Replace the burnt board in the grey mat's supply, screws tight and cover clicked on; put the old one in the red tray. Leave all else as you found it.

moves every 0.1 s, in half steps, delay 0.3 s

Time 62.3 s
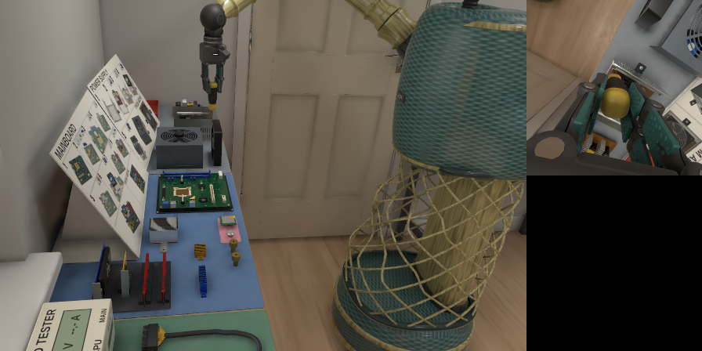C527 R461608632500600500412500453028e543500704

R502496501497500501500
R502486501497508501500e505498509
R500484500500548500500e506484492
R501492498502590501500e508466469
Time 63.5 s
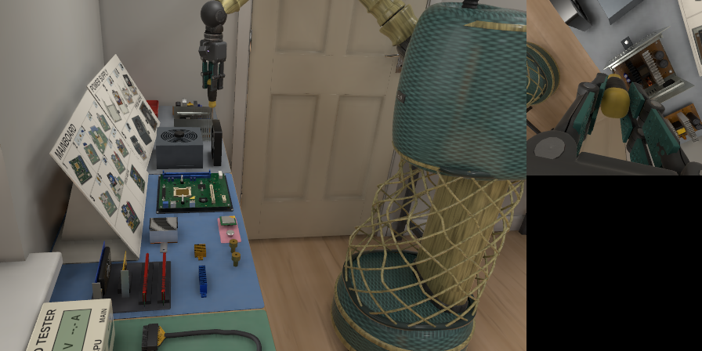C527 R461606632500600500429500571028e547488691

R500496500500612500500
R499496502502612501500e514474424
R499496502502612501500
R499498502502610501500
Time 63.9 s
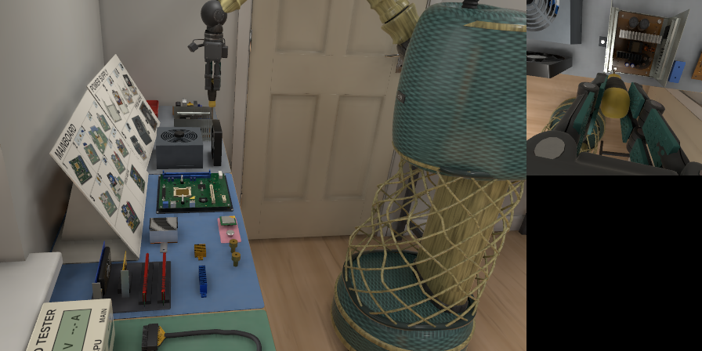C527 R461606632500600500507500600028e550479676

R502496501502610501500
R504496502502612501500e513488421
R504496502500612500500
R504498502500612500500
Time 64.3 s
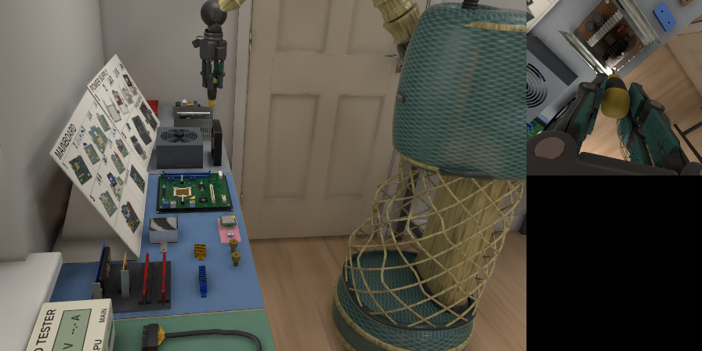C527 R461605633500600500580500560028e553474658

R503498499502612501500
R504496495502612501500
R504496495502612501500
R503496499502604501500e510516422
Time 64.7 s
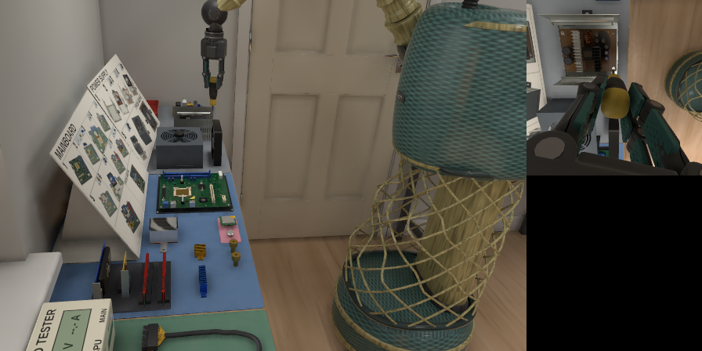C527 R462605633500600500598500479028e556473640

R501498498502562501500
R501500498500522500500
hold
hold
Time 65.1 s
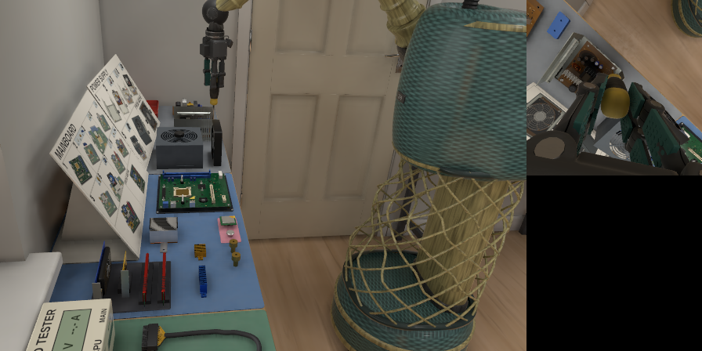C527 R462604632500600500554500416028e558475621

R500508500
R499516502
R499518502
R499512502
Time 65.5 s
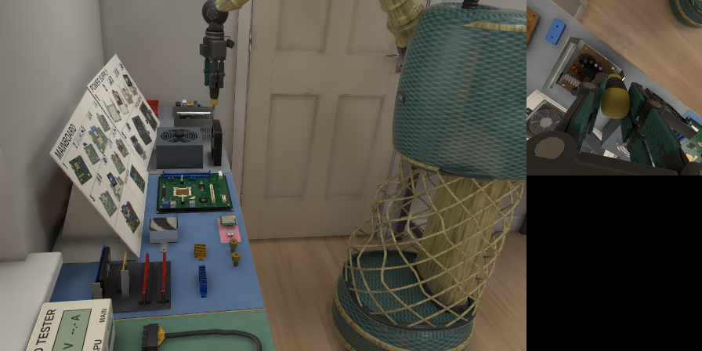C527 R462605632500600500551500414028e558476619

R500508500
R501506498499492502500
R500504500500454500500
R499502502500410500500
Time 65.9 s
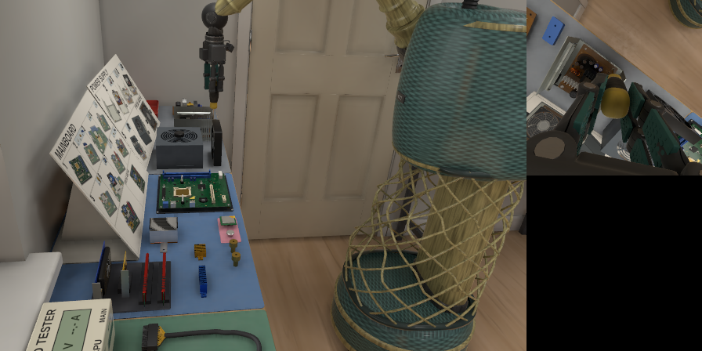C527 R462608632500600500551500414028e557478619

R498502506498392499500
R496502505498388499500e487488596
R497502503498388499500
R496502500498388499500
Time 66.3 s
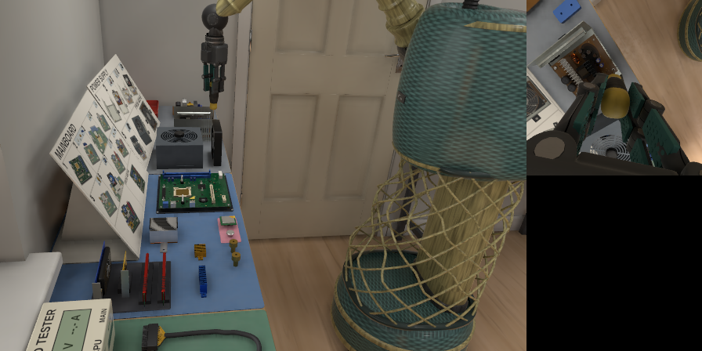C527 R462609632500600501584501445028e556476626

R496504498497388501500
R497504497498386499500e486510598
R499504497496386498500
R499504497496388498500
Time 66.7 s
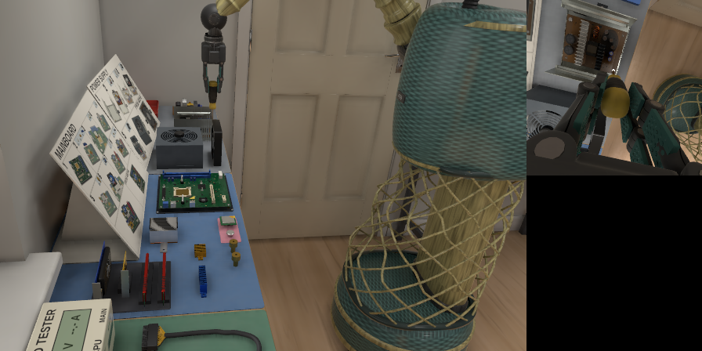C527 R461609633500600501596499527028e553475644

R502504496496388498500
R502504494496386498500
R503504497496388498500e485534589
R503504499496388498500
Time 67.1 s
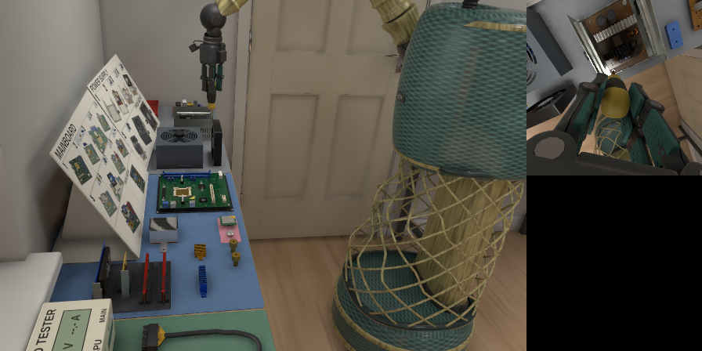C527 R461609633500600502543499590028e550477663

R503506499497388497500
R503506499497386497500e485548580
R503506499497388497500
R504506502497388497500
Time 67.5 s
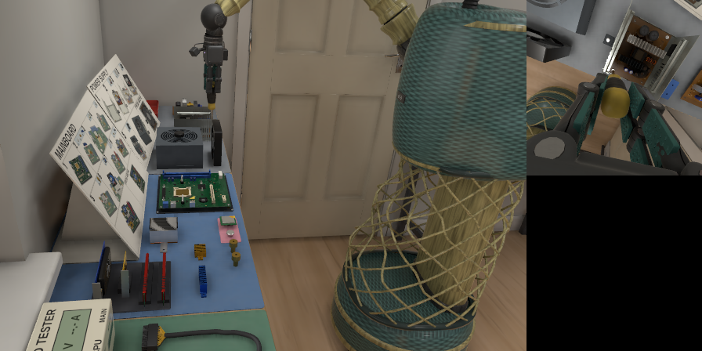C527 R461608632499600501459498591028e548483679

R502506501497388497500e486552566
R503506499499388497500
R501506498499390497500
R501506498499396497500e489546543
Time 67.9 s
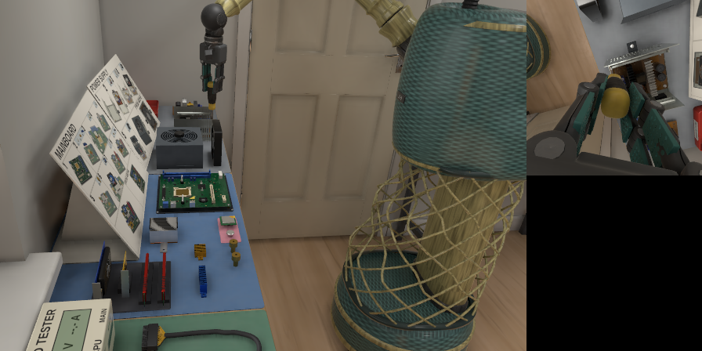C527 R461608632499600501404499529028e546491694

R501506498498434499500
R502506501498476499500
hold
hold
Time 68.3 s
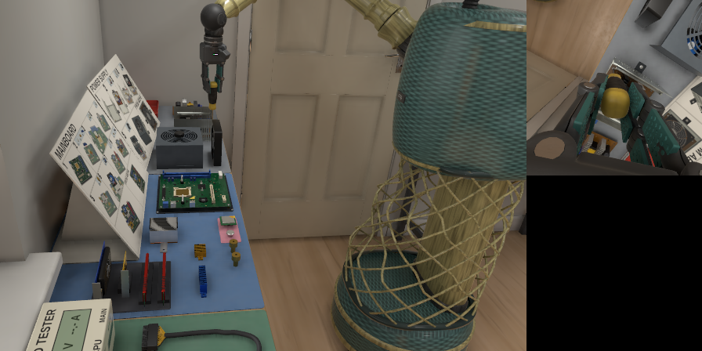C527 R461608632500600501411500454028e543501704

R501496498
R501486498498508499500
R503484499500546500500
R503490499500586500500
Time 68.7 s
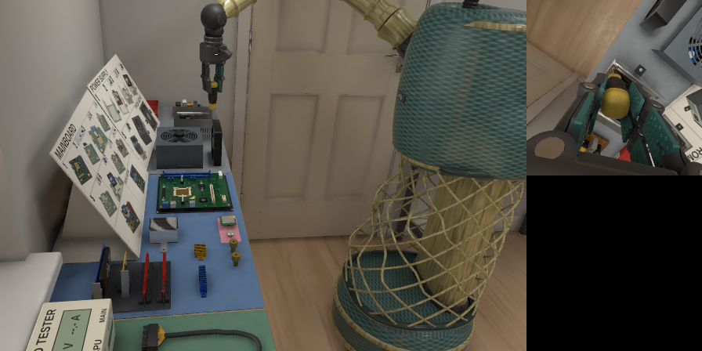C527 R461608632499600501414500449028e543502706

R501496498500606500500e509462463
R502498501502612501500
R501496503502612501500e512458451
R503494499502612501500
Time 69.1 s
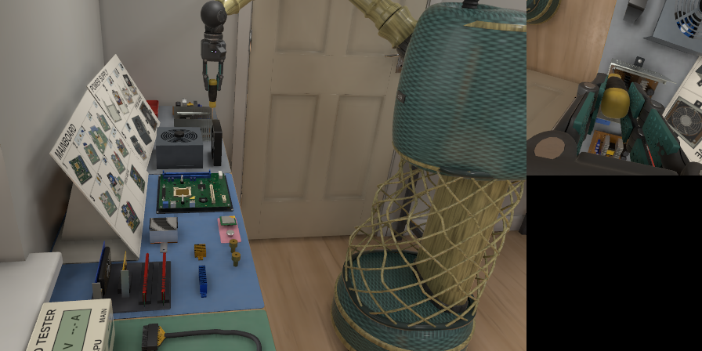C527 R461606632500600499400500491028e545497702

R503496499500612500500
R501496498500612500500e512460438
R500496500502612501500
R500496500502612501500
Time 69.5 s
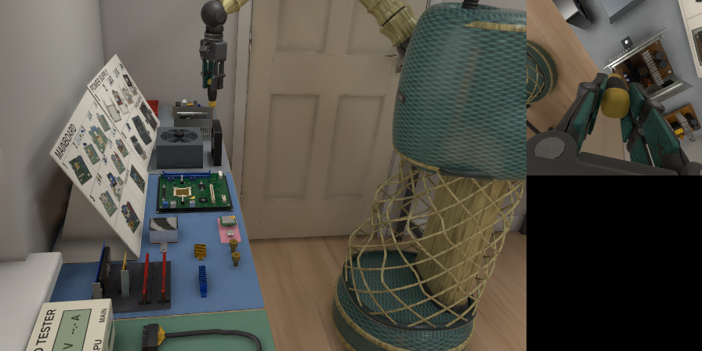C527 R461606632500600500428500569028e547488692

R501496498500610500500e510470428
R500496500500612500500
R498498504502612501500
R499498502502612501500e512482418
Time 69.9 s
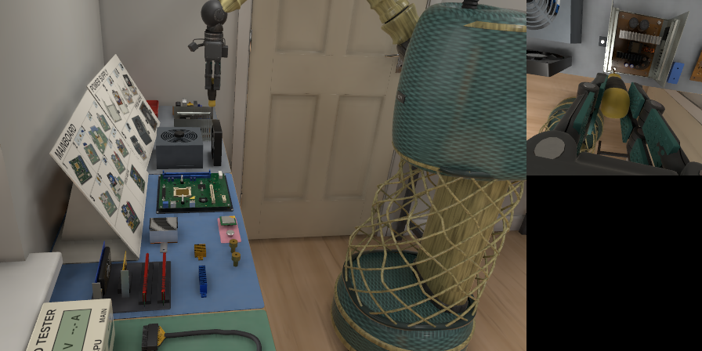C527 R461605632500600500505500600028e550480676

R500494500502610501500
R504494502500610500500
R504496502500612500500
R504498500502612501500e511498416
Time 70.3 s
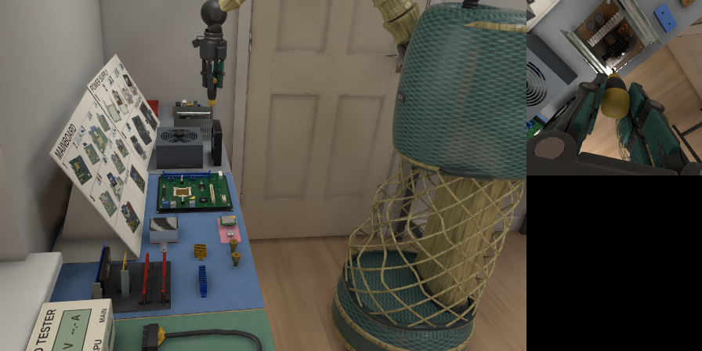C527 R461605633500600500579500562028e553474659

R503498499502612501500
R503496499502612501500
R503496497502612501500
R502498494502606501500
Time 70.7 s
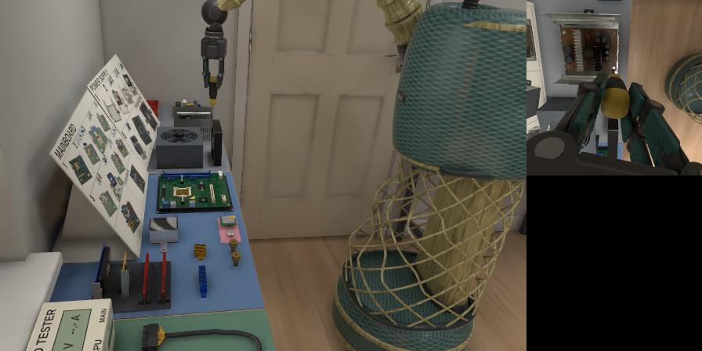C527 R462605633500600500598500481028e556473641

R501498498502568501500
R500498500500524500500
hold
hold
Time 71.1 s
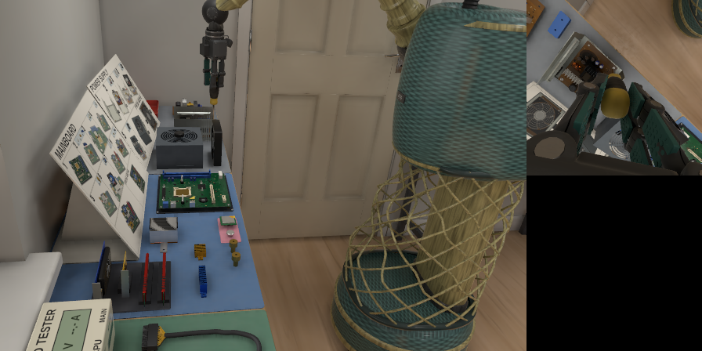C527 R462604632500600501555501416028e558475621

R500510496
R500520496
R501520498
R500512500
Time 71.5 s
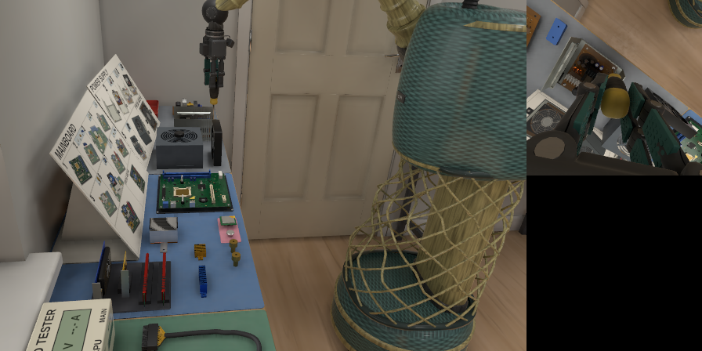C527 R462604632500600500551500414028e558476619

R500508500
R500506500499492502500e496498516
R502504501500454500500e494490545
R501502503498410499500
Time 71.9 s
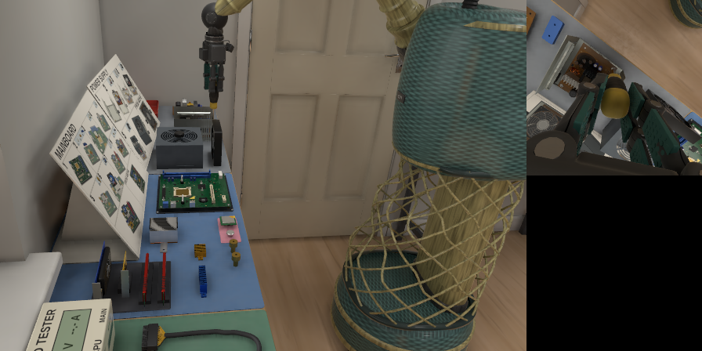C527 R462608632500600500551500414028e557478618

R500502504498392499500
R498504504497388497500
R497504501499388497500
R497504501498386499500e486500598
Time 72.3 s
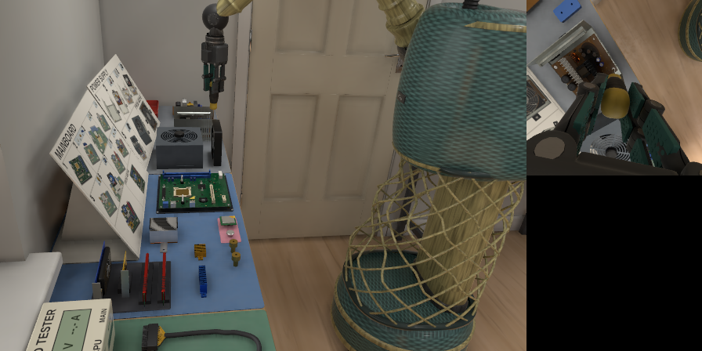C527 R462609632499600501584501445028e556476627

R497504501496386498500
R497504501496388498500
R498504499496388498500
R500504496498388499500e485520595
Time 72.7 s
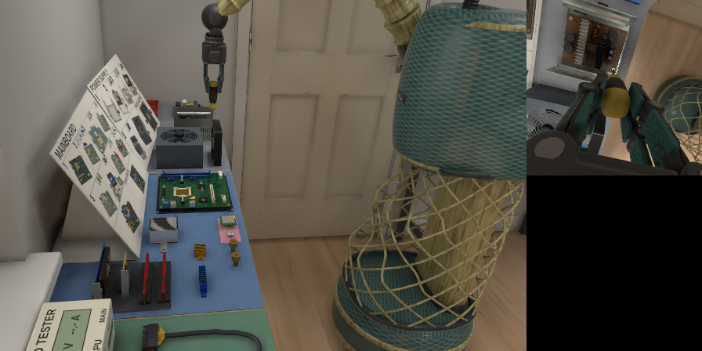C527 R462608633500600501596500527028e553474645

R501504498498388499500
R501506498496386498500
R501506498494386498500
R501506498496388498500
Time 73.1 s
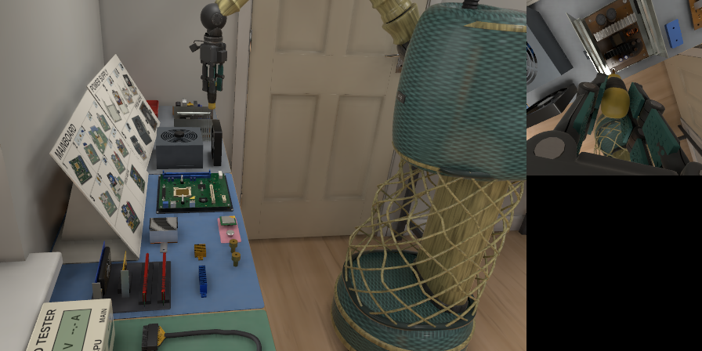C527 R461608632500600502543498590028e550477663

R501506498497388497500e485544585
R503506499497388497500
R502506501495386496500
R502506501495386496500
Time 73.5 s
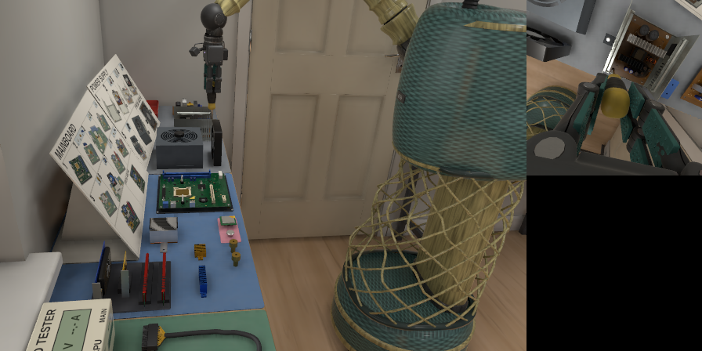C527 R461608632499600502460498591028e548483680

R501506498497388497500e487552564
R501506498497388497500
R501506498497390497500
R501506498498398499500e490544541
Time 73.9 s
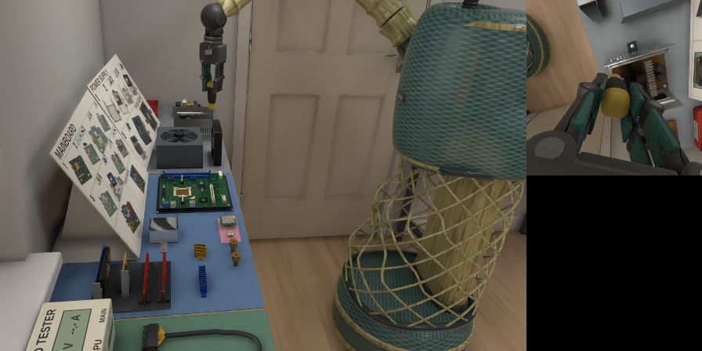C527 R461608632499600501404499529028e545492694

R503506499498434499500
hold
R501506498498496499500
hold
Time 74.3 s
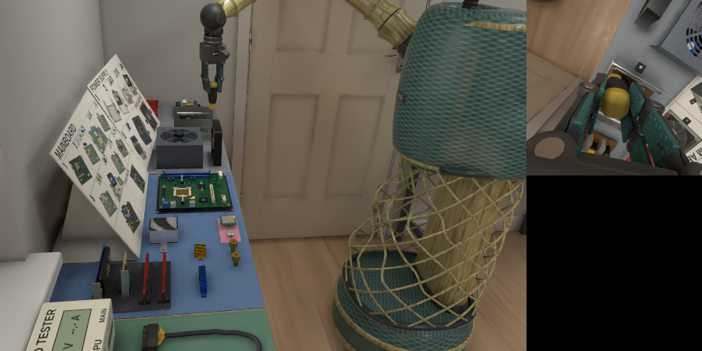C527 R461608632500600501411500454028e543501704

hold
R502496501
R502486501500508500500
R503486499500546500500
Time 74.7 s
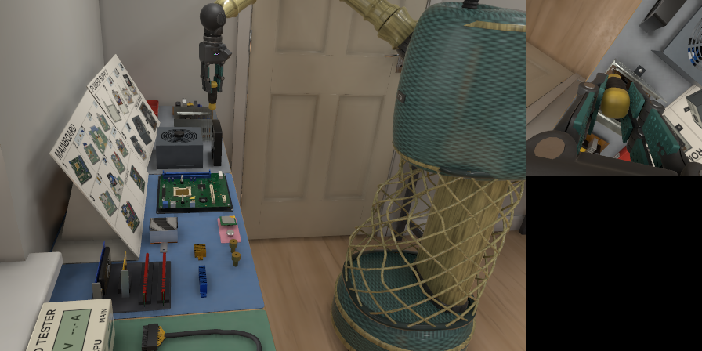C527 R461608632500600500414500449028e543503706

R503492499502586501500e510466471
R501494498502606501500e511462463
R500496500500612500500
R501496503500612500500
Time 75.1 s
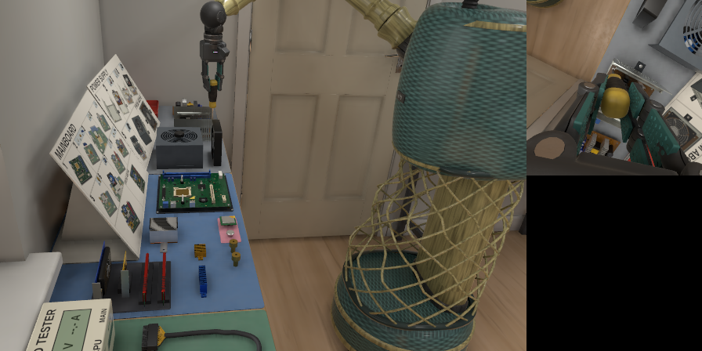C527 R461606632500600500404500471028e544500704

R502496501502612501500e511456446
R503496499502612501500
R503496499502612501500
R502496501502612501500e512462434
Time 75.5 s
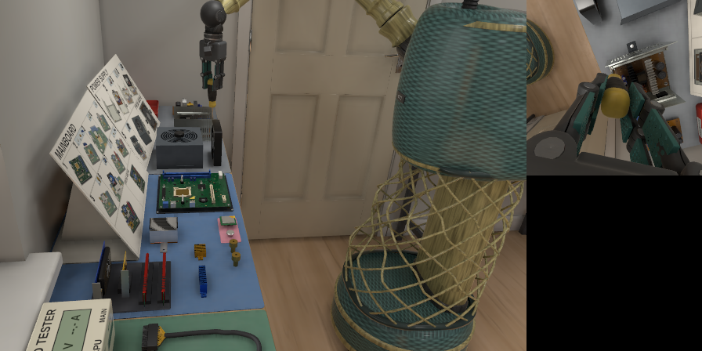C527 R461606633500600500415500552028e546491695

R500496500502612501500
R500498500500612500500
R500496500500612500500
R501494498502612501500e513474421
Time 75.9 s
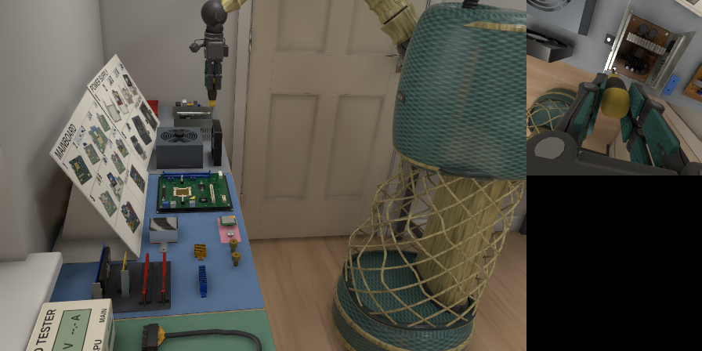C527 R461605632500600500484500599028e549482682

R502496501502612501500
R502496501502612501500
R502496501500612500500
R503496499502612501500
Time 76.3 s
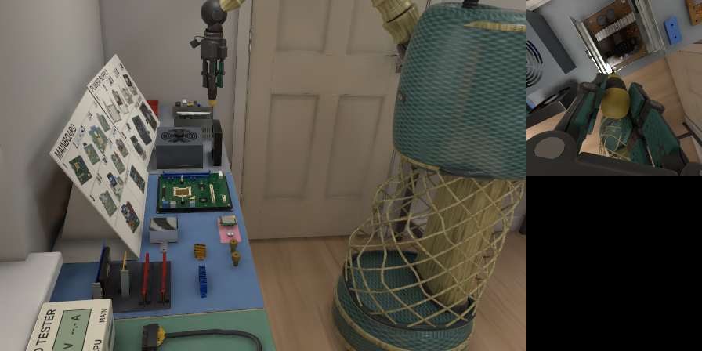C527 R461605632500600500564500577028e552475665

R503498499502612501500e511498416
R502498496502610501500
R501496498500610500500
R501496498502612501500
